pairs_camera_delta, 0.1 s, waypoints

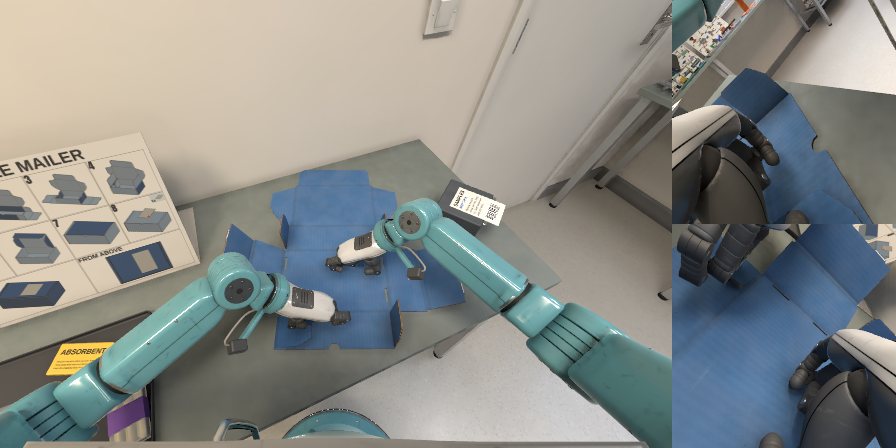R 41 113 653, 0 61 79, -100 -7 5, 30, tips 16 16 107, 16 78 107, 6 44 74. L -32 204 567, 9 61 79, -99 10 4, 31, tips 16 -15 107, 16 -78 107, 6 -44 74. Base. Head 0 52. Camera 583, 0 -62 -79

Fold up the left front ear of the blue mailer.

R: position x=+2 y=+11 z=+12 rotation rx=-0.5 ry=-0.6 rz=-0.5 grip=+2 thumb thumb_x=-3 thumb_y=-1 thumb_z=+2 index index_x=-1 index_y=+0 index_z=+2 middle middle_x=+0 middle_y=+0 middle_z=+0 | L: position x=+0 y=-1 z=+2 rotation rx=-0.2 ry=+0.1 rz=-0.1 grip=-1 thumb thumb_x=+1 thumb_y=-1 thumb_z=+0 index index_x=+0 index_y=+0 index_z=+0 middle middle_x=+0 middle_y=+0 middle_z=+0 | base forward=+0 left=-1 turn_left=+0.0
